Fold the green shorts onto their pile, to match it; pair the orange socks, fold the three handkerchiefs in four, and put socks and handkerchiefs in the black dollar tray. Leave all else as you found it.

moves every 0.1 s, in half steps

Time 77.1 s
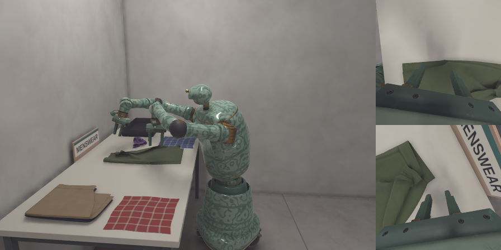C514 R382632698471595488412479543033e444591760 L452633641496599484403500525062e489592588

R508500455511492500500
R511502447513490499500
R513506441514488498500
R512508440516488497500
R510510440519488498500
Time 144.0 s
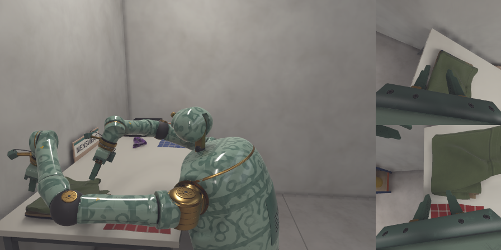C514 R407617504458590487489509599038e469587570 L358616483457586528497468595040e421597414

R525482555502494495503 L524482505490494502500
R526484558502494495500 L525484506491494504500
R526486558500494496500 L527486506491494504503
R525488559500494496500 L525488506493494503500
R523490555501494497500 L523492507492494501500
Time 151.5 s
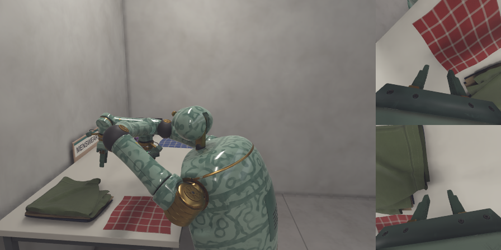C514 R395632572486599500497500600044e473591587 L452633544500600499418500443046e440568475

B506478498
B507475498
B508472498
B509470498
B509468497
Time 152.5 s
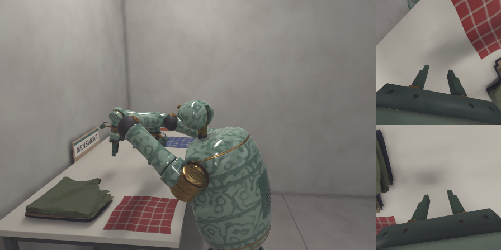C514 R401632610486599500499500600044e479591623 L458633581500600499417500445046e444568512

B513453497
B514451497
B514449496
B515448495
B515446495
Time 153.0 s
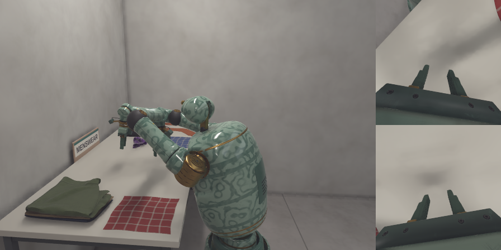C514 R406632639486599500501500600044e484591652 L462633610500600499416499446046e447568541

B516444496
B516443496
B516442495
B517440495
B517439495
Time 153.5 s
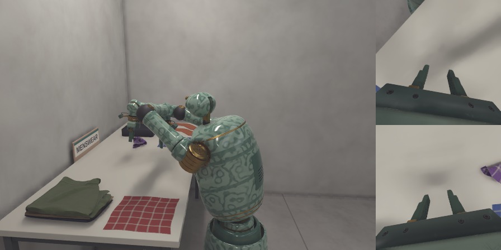C514 R412632673486599500503500600044e490591684 L467633643500600499415500447046e451568574

B517438495
B518437495
B518437495
B518437495
B518436495
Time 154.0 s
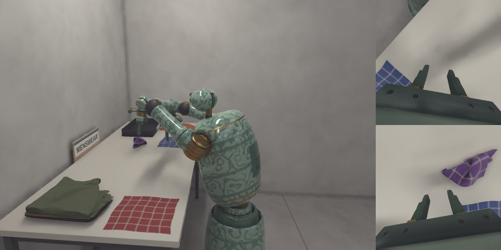C514 R419632710486599500504500600044e497591720 L474633679500600499414500449046e457568610

B518435495
B518435495
R502498499 B518436495
B518436495
B518436495
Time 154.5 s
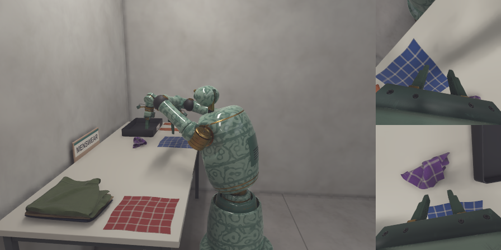C514 R427632748486599501506500600044e506591756 L481633716500600499413500450046e463568648

B518437495
B517437495
B517438495
B517439495
B517440495
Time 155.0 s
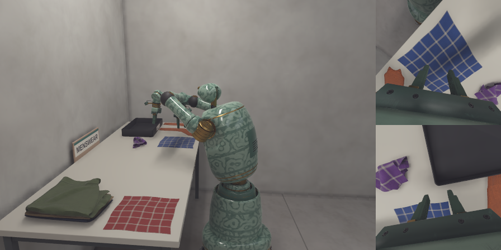C514 R436632785486599501508500600044e514591791 L490633752500600499412499452046e470568683

B517441495
B516442496
B516444496
B515445496
B515447495
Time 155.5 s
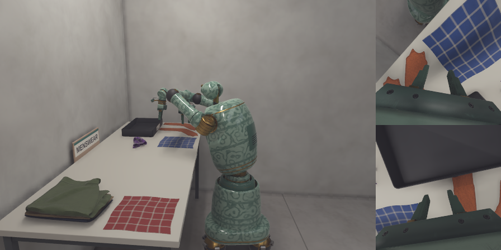C514 R444632818486599501510500600044e523591823 L497633784500600499411499454046e477568716

B515449496
B514451496
B513452496
B513454496
B512457497
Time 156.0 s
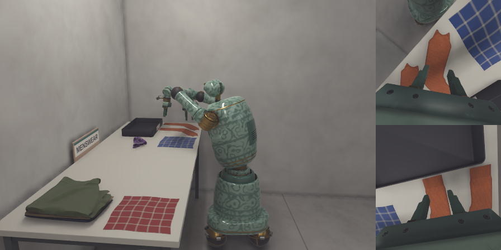C514 R452632847486599501511500599044e531591851 L505633812500600499411499455046e483568744

B511459497
B511461497
B511464497
B510467497
B509469498
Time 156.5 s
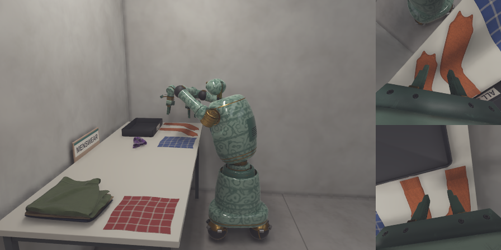C514 R458632869486599501512500599044e537591872 L510633833500600499410499456046e488568766

B508471498
B507474498
B506477498
B505480498
B505483498
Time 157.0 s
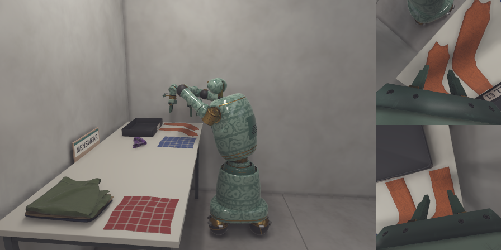C514 R462632883486599502513500599044e541591886 L514633847500600499410499456046e491568780

B504486499
B503489499
B502492500
B502495500
hold
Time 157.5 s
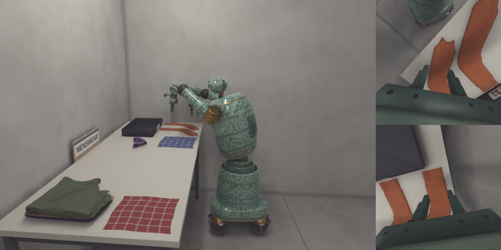C514 R464632889486599502513500599044e543591891 L516633853500600499410499457046e493568786

hold
hold
hold
hold
R499502498 L500502500
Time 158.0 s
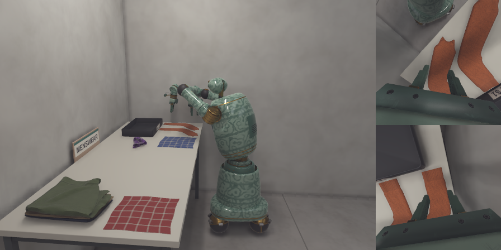C514 R464632889486599502513500599044e543591891 L516633853500600499410499457046e493568786

R499506498 L499508498
R498516496 L498516496
R498524496 L498524496
R498532495500498500500 L498532496500502500500
R495538494 L496538495
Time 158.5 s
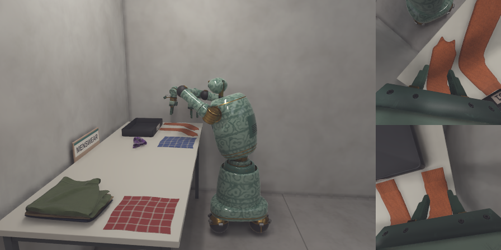C514 R463639888486599502512500599044e542594892 L515639852500600499410499457046e491571786

R494542492 L493540494502502499500
R494544492 L495542494
R495542494500498500500 L495542494
R495542494 L495542494500502500500
R495542494 L496540495
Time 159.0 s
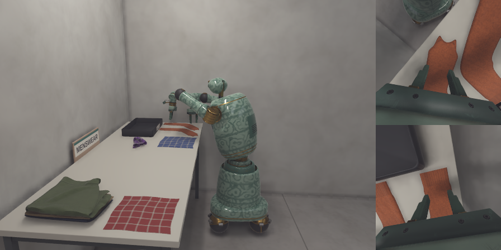C514 R461650886487599501512500599044e541600892 L513651851500600500409500458046e487577787

R495540494501498502500 L496540495500502500500
R497534493 L496534495
R498528495 L496528495
R498518496 L498518496
R499510498 L499510498
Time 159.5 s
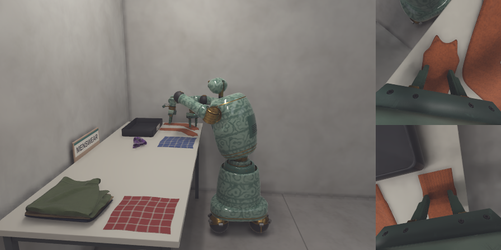C514 R460658885486599502511500599044e540605891 L512659850500600500409500459046e485582787

hold
R501500497
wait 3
R500500500 L502502499
R500502500 L502504499
R500504500 L502504499
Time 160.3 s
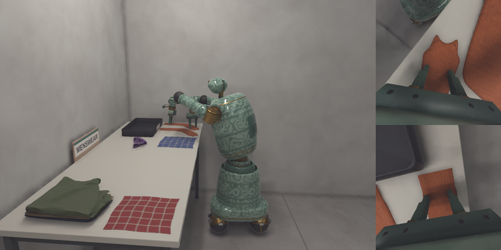C514 R460659885486599501511500599044e540606891 L512659850500600500409500459046e485583788

R500504500 L500502500
R500504500 L500504500
R502504499 L502504499
R502504499 L502504499
R500504500 L502502499500502500497
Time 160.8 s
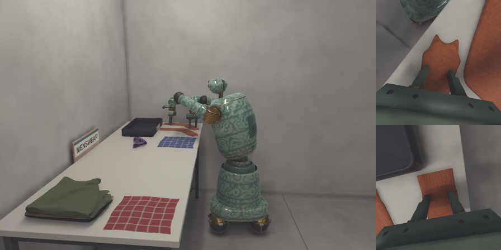C514 R460660885486599502511500599044e540607891 L512661850500600500409500459046e485583788

R499506498 L500504500500502500496
L500504500500500500508
L500504500500500500503
hold
hold
hold
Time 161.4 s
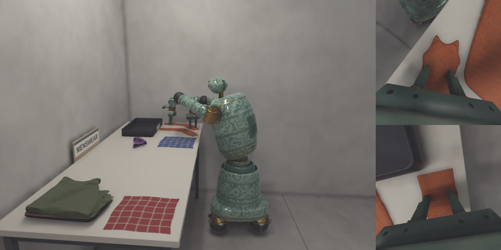C514 R459661885486599501511500599044e540607891 L512661850500600500408500460042e484584788

hold
hold
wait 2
R500506500500500500492 L499504498500498500490
R500504500 L499504498500498500490
hold
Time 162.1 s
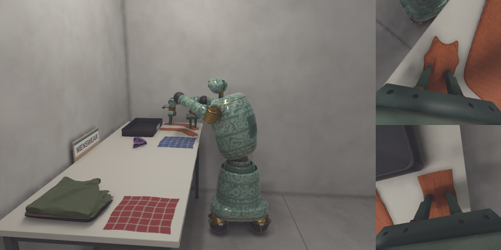C514 R459661885486599501511500599036e540607891 L512661850500600500409500459035e484584788

L500504500500500500503
R500506500502500499495 L500504500500500500496
hold
R500504500
hold
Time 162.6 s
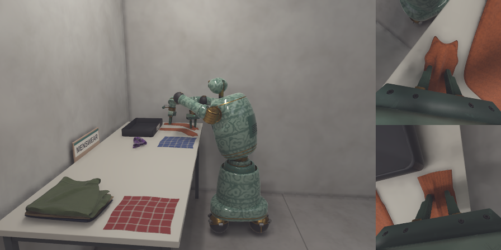C514 R459661885486599502511500599031e539607891 L512661850500600500409500459031e484584788

R500504500500500500492 L502504499500500500492
R500506500
hold
L499502498
R501504502500500500494 L499504498500502500495
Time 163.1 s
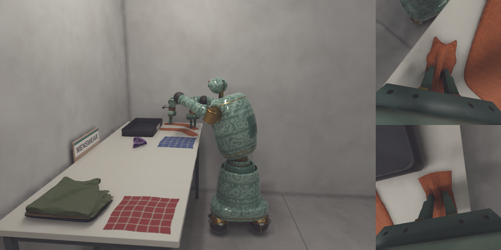C514 R459661885486599502511500599018e540607891 L512661850500600500409500459019e484584788

hold
hold
R500506500
R500506500500500500494 L500504500498500501492
hold
hold
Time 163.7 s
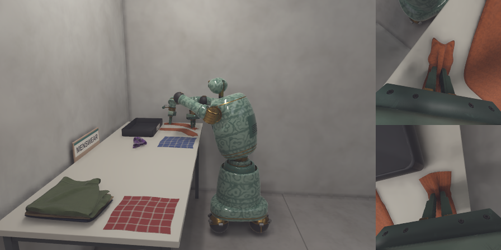C514 R459661885486599502511500599012e540607891 L512661850500600500408500460011e484584788

hold
R500504500499500498495 L502504499500500500497
L502504499500500500497
R500506500500500500503
hold
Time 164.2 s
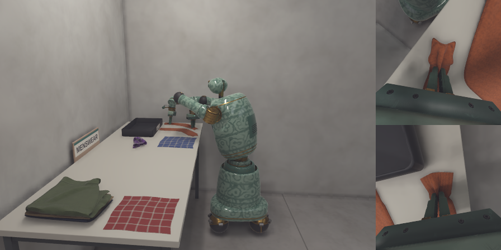C514 R459661885486599501511500599007e539607890 L512661850500600500408500460006e485584788

R502504499500500500495 L500504500500500500495
hold
R500506500
hold
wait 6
R500500500 L499500498
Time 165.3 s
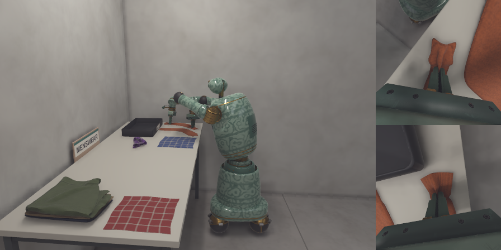C514 R459661885486599501511500599003e539607890 L512661850500600500408500460003e484584788

R500494500 L499492498
R500482500 L499480498
R501468497 L501468497
R502454495 L502458495
R501448493 L501452493
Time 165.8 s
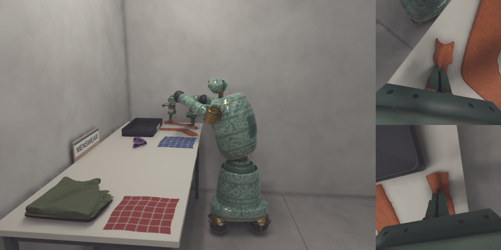C514 R459655885486599501511500599003e539603890 L512655850500600500408500460003e485580786

R500448489 L500450491
R499452487 L501452488
R501458487 L500458485
R500466485 L499464483
R498472477 L499472478
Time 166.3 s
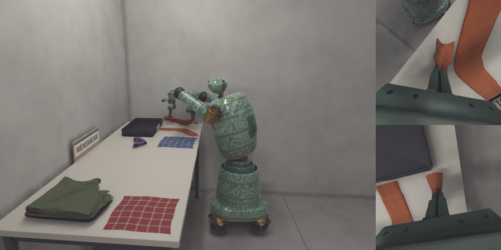C514 R459643882486599501511500599003e539597888 L512643847500600500408500460003e485573781

R497476469 L499476470
R496476458 L498478461
R495478450 L496480453
R492484444 L497484449
R492486442 L496486447
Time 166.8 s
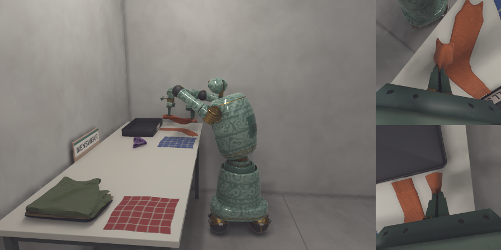C514 R458638870486599501511500599003e536593882 L511638836500600501408500460003e483568771

R494490443 L498490446497498499500
R495494445 L498494448
R496498447500498500500 L497498451
R497502449500496500500 L498502452500498500500
R498504448 L501504453500496500500
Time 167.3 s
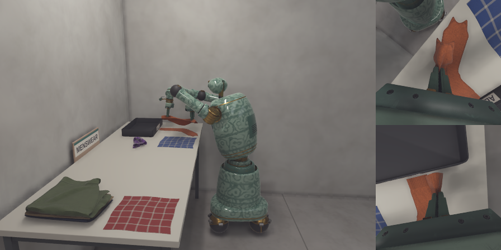C514 R456637856487599502510500600003e533592874 L510637823500600500409500459003e480566759

R499506450 L501506453
R500508452501498502500 L501508453
R499510454498496501500 L503510457499498498500
R501510462 L503510463
R500508471500498500500 L503508472498498501500
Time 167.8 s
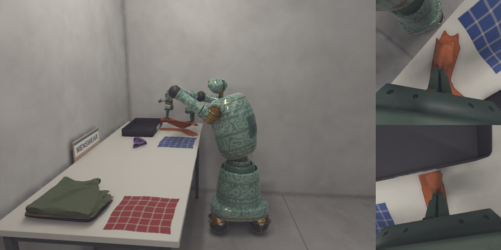C514 R456639844486599501508500600003e531594869 L510639812500600500410501457003e477567750

R500506480 L503506481
R501504487 L503502488500498500500
hold
hold
hold
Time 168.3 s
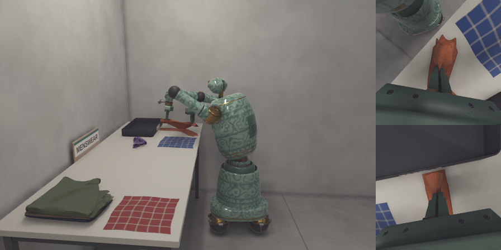C514 R456640841486599501507500600003e530594868 L510640809500600500410500456003e477567747

hold
hold
L502500499
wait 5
R504498505 L504498505
R507496510 L507496510
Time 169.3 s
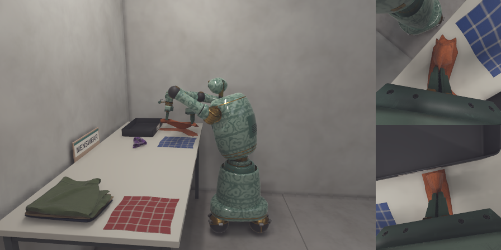C514 R456640841486599501507500600003e530594868 L510640809500600500410500456003e477567748

R513492518 L513494518
R518490525 L519492522
R520490526 L522492525
R520492524 L520494526
R516494521 L516496521
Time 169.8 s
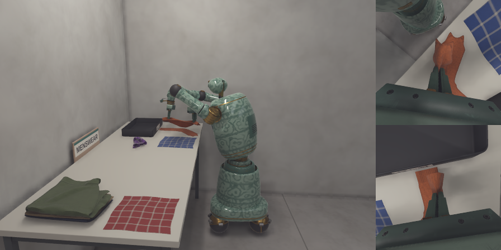C514 R460638847486599501507500600003e534593876 L515639815500600500410500456003e480565755

R512496517 L511498515
R508500507 L508502507
R502506499 L503506501
R497516493 L497516493
R494526487 L494524487
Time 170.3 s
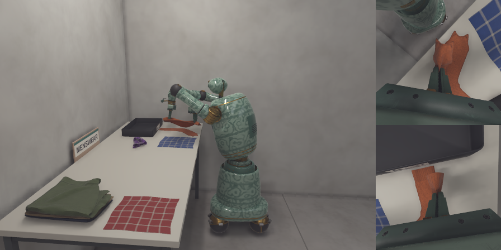C514 R461640849486599501507500600003e535593878 L516640817500600500410500456003e480565758

R492526486 L493524484
R491520484 L490520483
R489516481 L489518481
R488516479 L488516479
R486516480 L488516479
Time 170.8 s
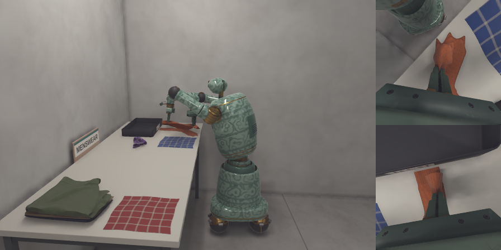C514 R458646845486599501507500600003e532597874 L513646812500600500410500456003e477569754

R489518481 L489516481
R489518481 L490518483
R490518483 L490520483
R491520484 L491522484
R492522486 L493522485
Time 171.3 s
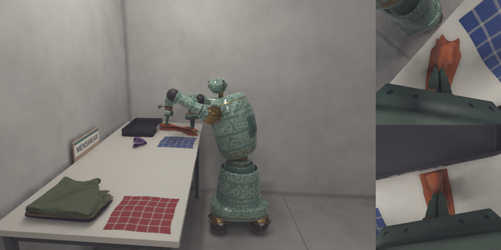C514 R455651840486599501507500600003e529600868 L510652808500600500410500456003e474573750

R492524488 L494522487
R495524489 L495522489
R497522493 L497522493
R498520496 L498520496
R499514498 L499514498
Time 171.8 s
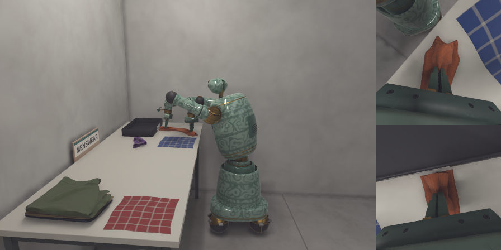C514 R454658838486599501507500600003e528604865 L508658806500600500410500456003e472577749

R502508499 L502508499
R502502499 L502502499
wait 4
R502500499 L502500499
hold
R500502500 L502502499
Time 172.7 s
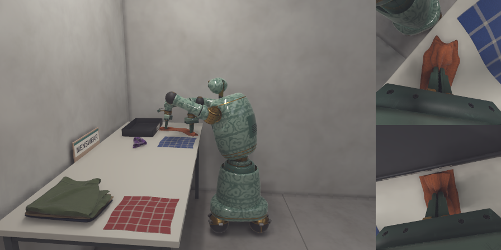C514 R454659838486599501507500600003e528605865 L508659805500600500410500456003e472578749

hold
R500500500500500500510 L500500500500500500510
L500500500
hold
R502500499 L502498499
